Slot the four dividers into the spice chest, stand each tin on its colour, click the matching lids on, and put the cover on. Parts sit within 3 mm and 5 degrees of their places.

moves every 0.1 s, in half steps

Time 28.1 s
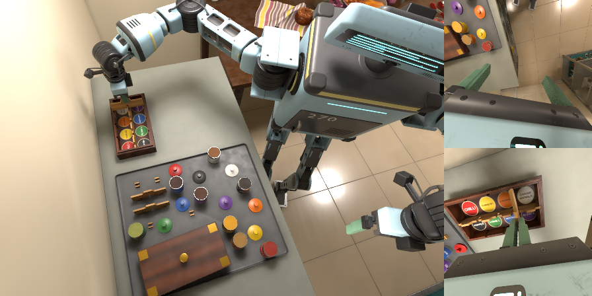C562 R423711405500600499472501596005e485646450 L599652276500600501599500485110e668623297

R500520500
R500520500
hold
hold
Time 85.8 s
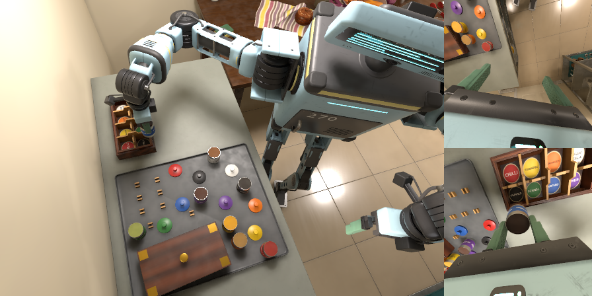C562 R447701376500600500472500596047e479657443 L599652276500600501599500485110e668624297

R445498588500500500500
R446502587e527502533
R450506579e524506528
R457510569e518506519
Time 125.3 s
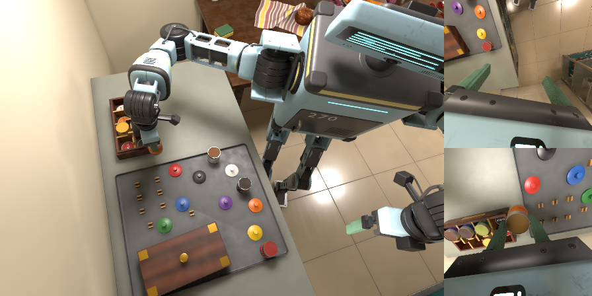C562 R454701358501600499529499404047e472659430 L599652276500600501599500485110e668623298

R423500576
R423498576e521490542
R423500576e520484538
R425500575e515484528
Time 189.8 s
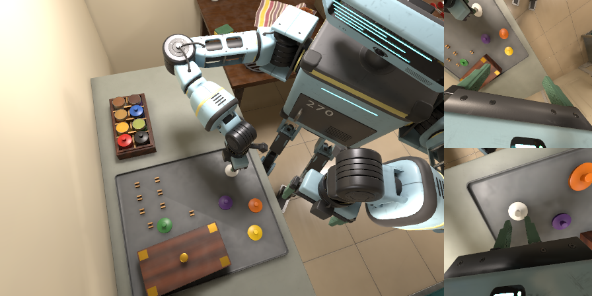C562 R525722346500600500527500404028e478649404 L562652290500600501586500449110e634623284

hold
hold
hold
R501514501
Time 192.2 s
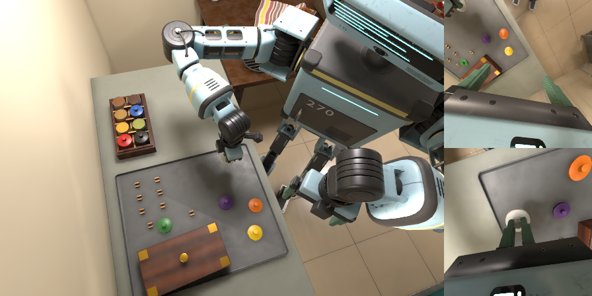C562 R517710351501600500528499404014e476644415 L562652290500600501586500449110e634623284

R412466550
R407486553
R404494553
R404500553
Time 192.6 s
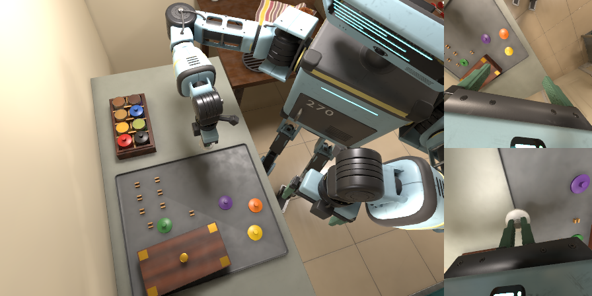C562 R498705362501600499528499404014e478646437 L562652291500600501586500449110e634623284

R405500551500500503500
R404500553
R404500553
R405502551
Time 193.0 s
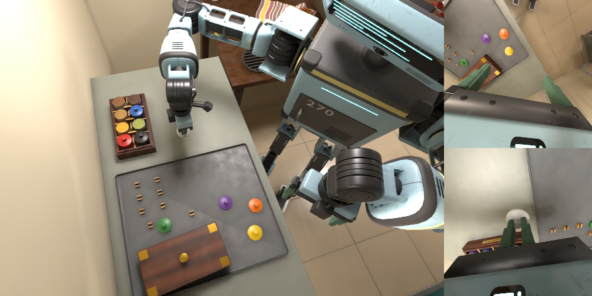C562 R477705374500600499528499404014e482648451 L562652291500600501586500449110e634623284

R405500551
R404500553
R404500553
R406500554
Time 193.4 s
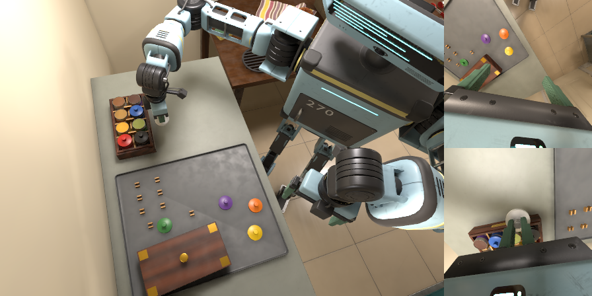C562 R456706385500600499528499404014e485649457 L562652291500600501586500449110e634623284

R404500553
R405500551
R405500551
R405502551
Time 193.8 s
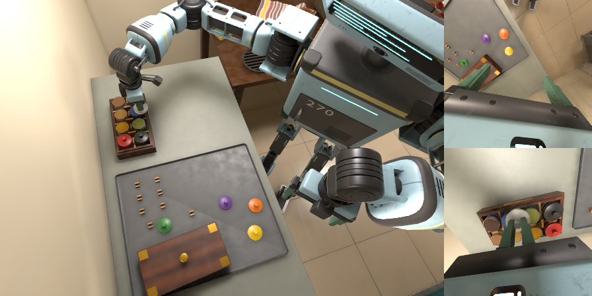C562 R436705397500600499528499404014e484648457 L562652291500600501586500449110e634623284

R405504551
R412506547
R423510541e483496462
R442516530e485494464
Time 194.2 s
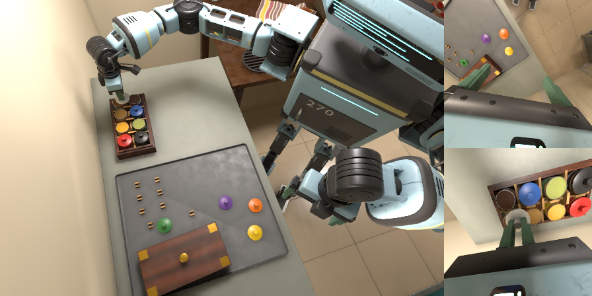C562 R417707408501600499528499404014e482648450 L562652291500600501586500449110e634623284

R461518518e488494472
R480514509e494500483
hold
R500500497500500500500
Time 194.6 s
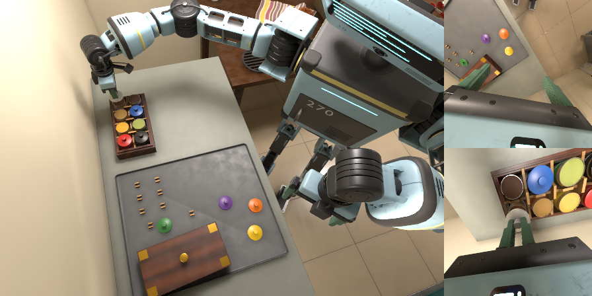C562 R412709410500600499528499404014e480648446 L562652290500600500586500449110e634623284

R501502499
R500504500
R500518500
R503534500
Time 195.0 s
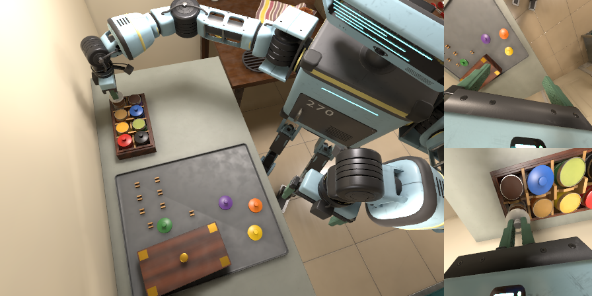C562 R412711410500600499528499404014e480648446 L562652290500600501586500449110e634623284

R503538500
R500530500
R500520500
R500512500
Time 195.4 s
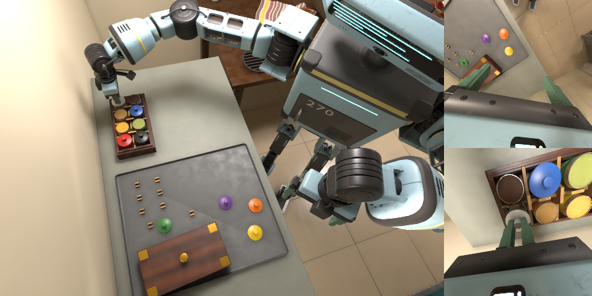C562 R412718410500600499528499404014e480649445 L562652291500600501586500449110e634623284

R500506500
R500506500
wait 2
R500512500
R500520500
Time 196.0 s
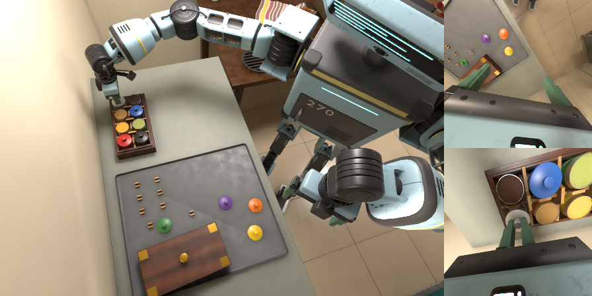C562 R412718410500600499528499404014e480650445 L562652291500600501586500449110e634623284

R500528500
R501532499
R501534499
hold
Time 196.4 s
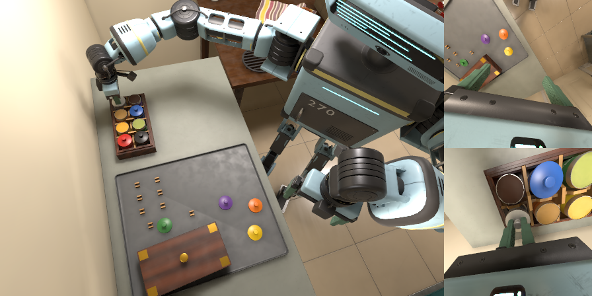C562 R412719410499600499528499404014e480650445 L563652291500600501586500449110e634623284

hold
hold
R501520499
R501510499
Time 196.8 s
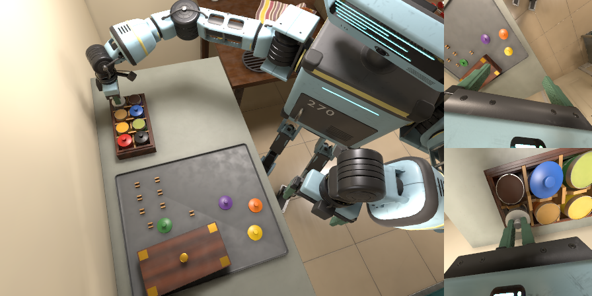C562 R412719410499600499528499404014e480650445 L562652290500600501586500449110e634624284

R501506499
R501504499500500497510
R501504499499500499507
R500504500500500500500
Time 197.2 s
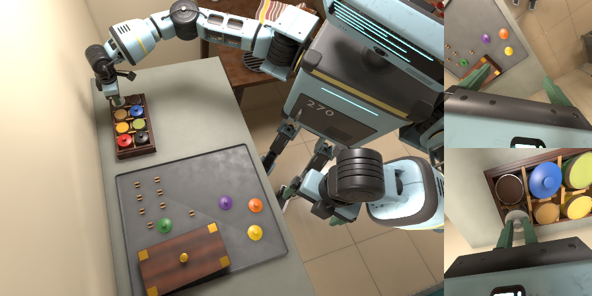C562 R412718410500600499528499404021e480650445 L562652290500600501586500449110e634623284

R500504500
R500500500
R500476500
R504452496
R528450476
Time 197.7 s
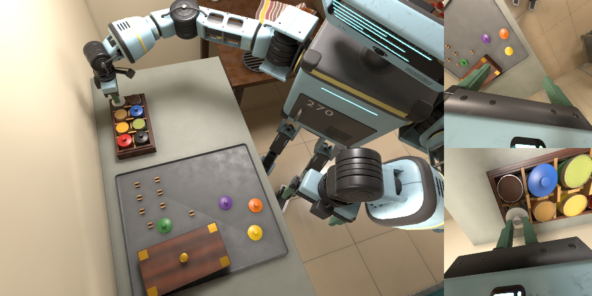C562 R413713410500600499528499404021e480649446 L562652291500600501586500449110e634623284

R552464453500500500507
R570480437
R578490431
R580496429
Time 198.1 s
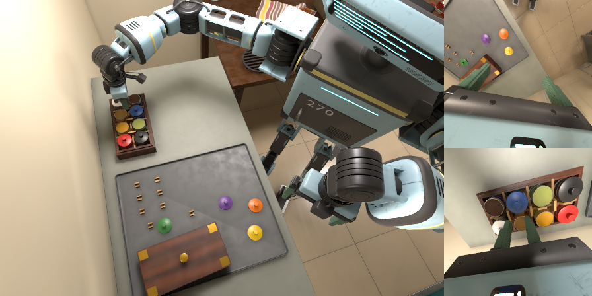C562 R426708397500600499528499404028e482648451 L562652291500600501586500449110e634623284

R580500429
R581502428
R581502431
R581500431e489492476
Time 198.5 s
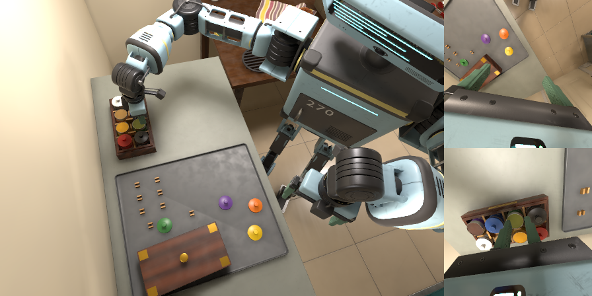C562 R443708382500600499528499404028e481648450 L562652291500600501586500449110e634623284

R581500428
R578500428
R580502429
R581502428
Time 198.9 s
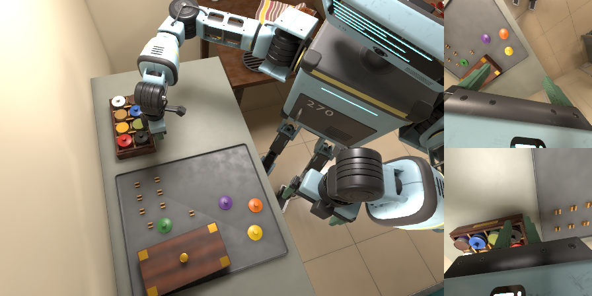C562 R461708367500600499528499404028e479647442 L562652291500600501586500449110e634623284

R580500429
R581500431e489488435
R583500429e492486430
R580500429e495488427
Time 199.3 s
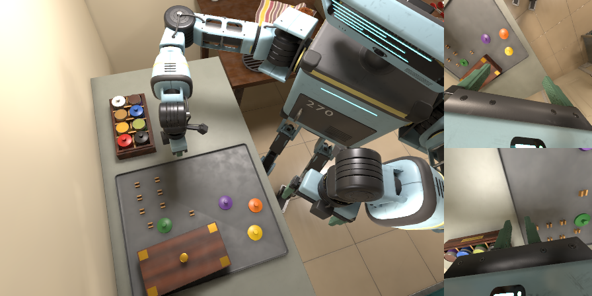C562 R478708351500600499528500404028e476645428 L562652291500600501586500449110e634623284

R580500429
R580502429
R580500429
R580502429
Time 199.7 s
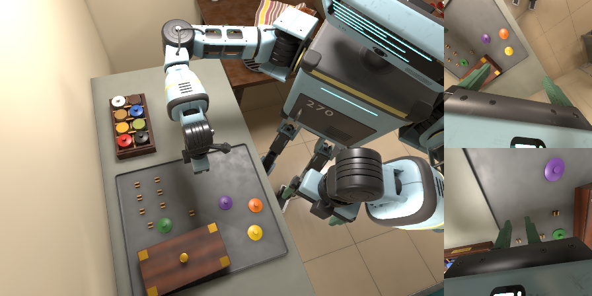C562 R496708336500600499528499404028e477643410 L562652291500600501586500449110e634623284

R580506429e520494409
R580516429e525498406
R576528434500500500500e530508410
R562546448e529522425
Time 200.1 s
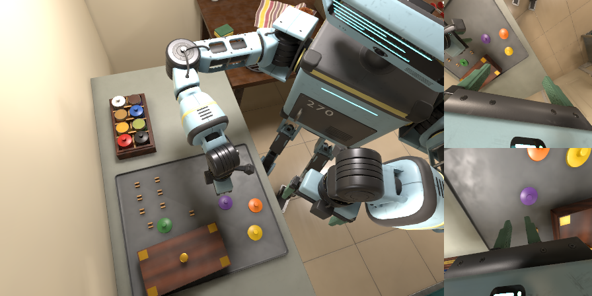C562 R511710322500600500528500404028e482644390 L562652291500600501586500449110e634624284

R547554459e525526444
R526554478
R511546491
R501524496
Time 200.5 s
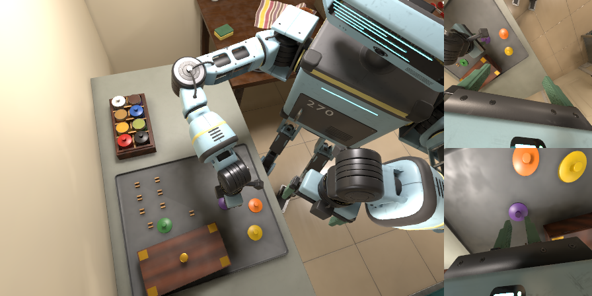C562 R519722315500600500528500404028e486649382 L562652290500600501586500449110e634623284

R500510500
hold
hold
R500514500
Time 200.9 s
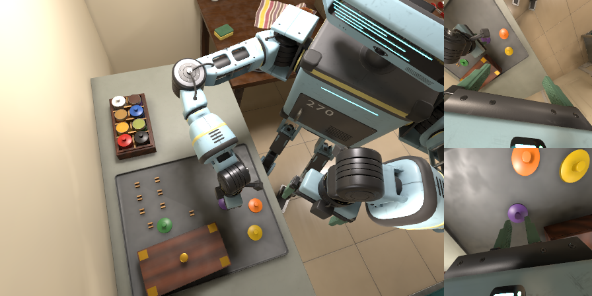C562 R519723315500600500528500404028e486650381 L562652291500600501586500449110e634623284

R499530501
R499542501
R500544500
R500534500
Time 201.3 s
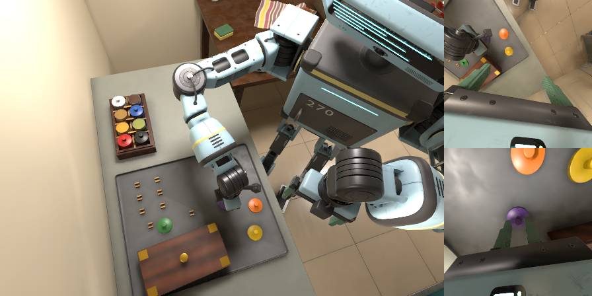C562 R519731315500600500528500404028e486654381 L562652291500600501586500449110e634623284

R500518500500500500472
R500506500
R500502500
hold
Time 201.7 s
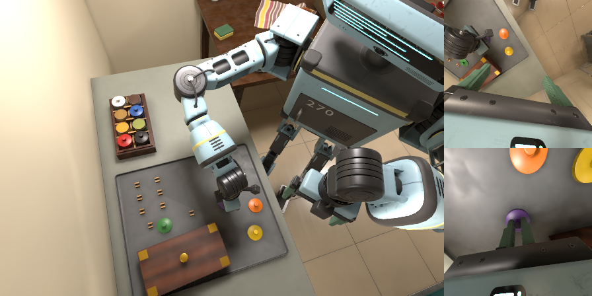C562 R519733315500600500528500404014e487655380 L562652291500600501586500449110e634623284

hold
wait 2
R499476501
R499446501
R494422503
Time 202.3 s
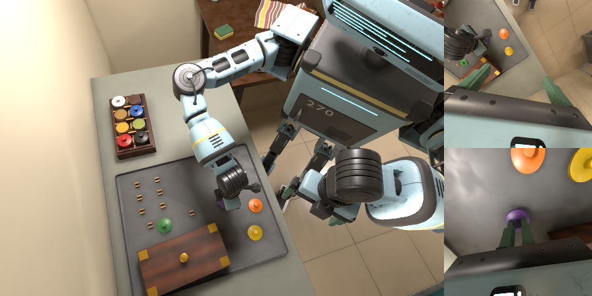C562 R519728315500600500528500404014e486652381 L562652290500600501586500449110e634623284

R488414513e487452523
R471416531e480452542
R456426547
R443444561
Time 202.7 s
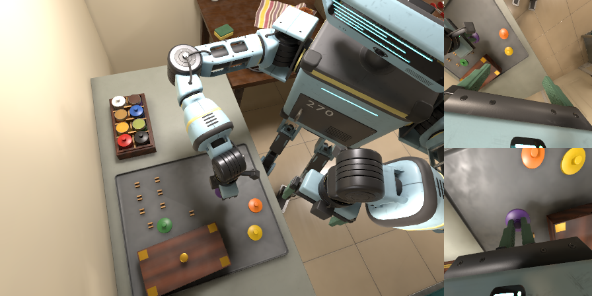C562 R513710321500600499528499404014e482643390 L562652290500600501586500449110e634623284

R434466570
R429482576
R429492576
R426498576e489502594
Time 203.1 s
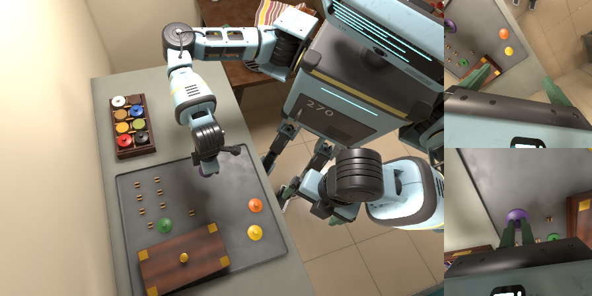C562 R499705337500600500528499404014e477643411 L562652290500600501586500449110e634623284

R427500575e494502591
R429500576e500506591
R428502577
R429500576
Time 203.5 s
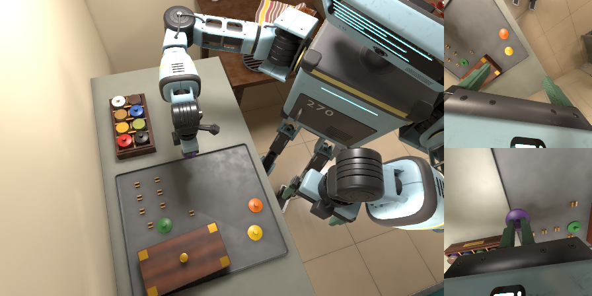C562 R483705354500600499528499404014e477644430 L562652291500600500586500449110e634623284

R430502577
R428500577
R426500576
R429500576
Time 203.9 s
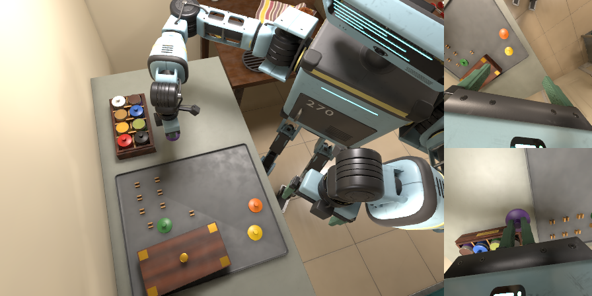C562 R468706370500600499528499404014e480647446 L562652291500600501586500449110e634623284

R429500576
R429500576
R429500576
R426500576
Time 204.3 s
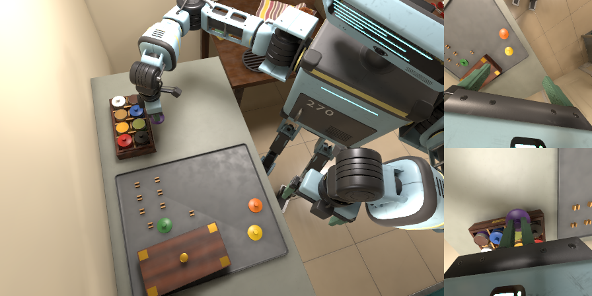C562 R454706385500600499528499404014e485649457 L562652291500600501586500449110e634623284

R426500576
R429502576
R430504574
R434506570e507506510
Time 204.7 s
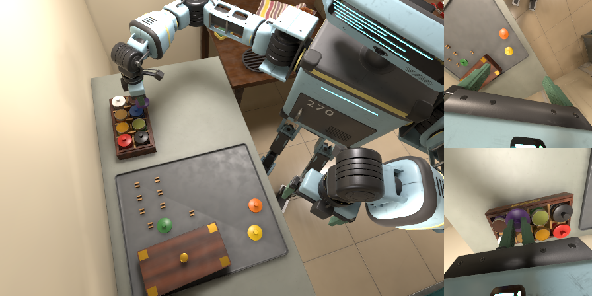C562 R437706404501600499528499404014e487649462 L562652291500600501586500449110e634623284

R443510561e504506504
R456516547e501504499
R470516529e500500497
R486512515e500500497
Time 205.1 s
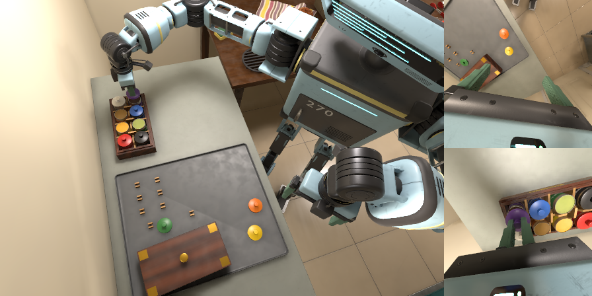C562 R428708414500600499528499404014e487650462 L562652291500600500586500449110e634623284

Re501500499
hold
hold
hold
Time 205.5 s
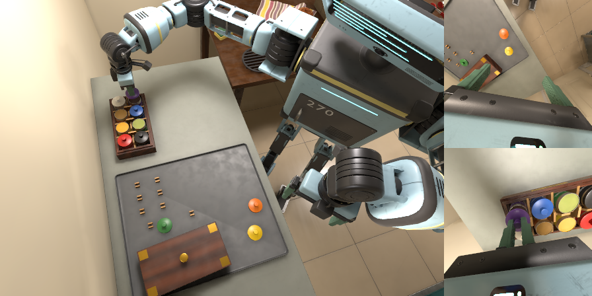C562 R427710415500600499528499404014e487650462 L562652291500600501586500449110e634623284

hold
R501520499
R501538499
R501540499
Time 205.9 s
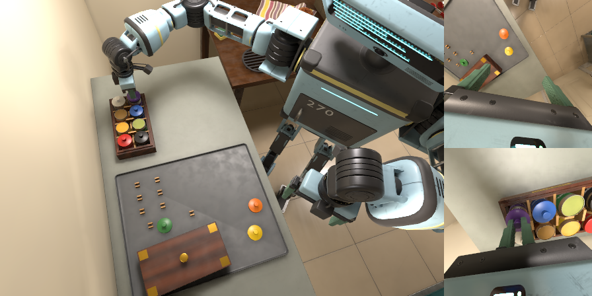C562 R427715415500600500528500404014e487650462 L562652291500600501586500449110e634623284

R499528499
R500520500
R500514500
hold
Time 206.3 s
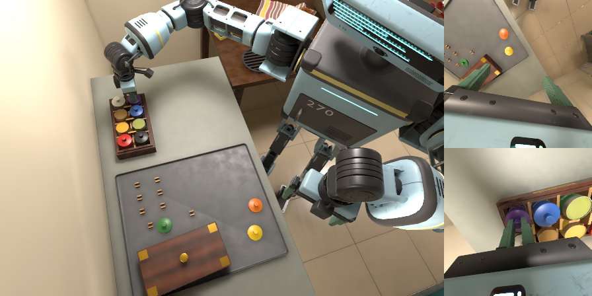C562 R427718414500600499528499404014e487650461 L562652291500600501586500449110e634623284

R500504500499500499500
hold
R500504500500500500500
hold
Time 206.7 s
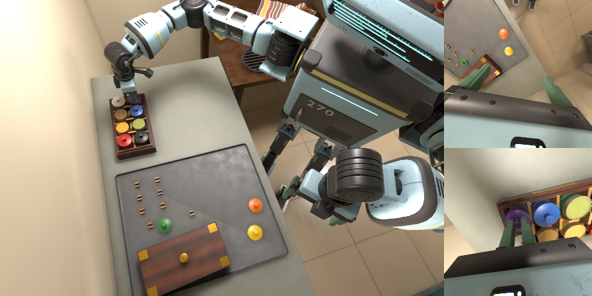C562 R427718414500600499528499404014e487650461 L562652291500600501586500449110e634623284

hold
R500512500
R500520500
R500528500
R500534500
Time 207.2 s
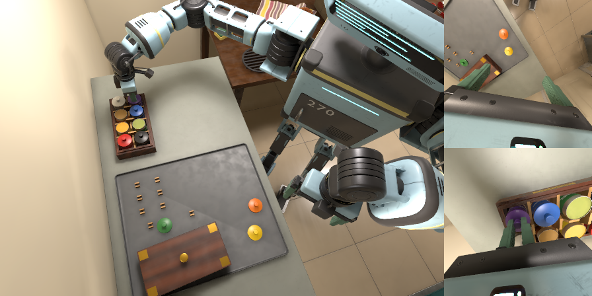C562 R427719414499600499528499404014e487650461 L562652291500600501586500449110e634623284

R501534501
hold
hold
hold
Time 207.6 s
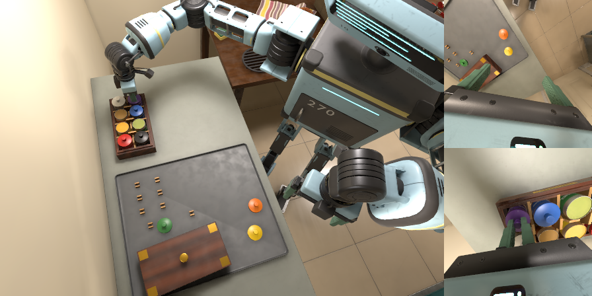C562 R427719414499600499528499404014e487650461 L563652291500600501586500449110e634624284

R500520500
R500508500
R501504499
R501502499500500500510
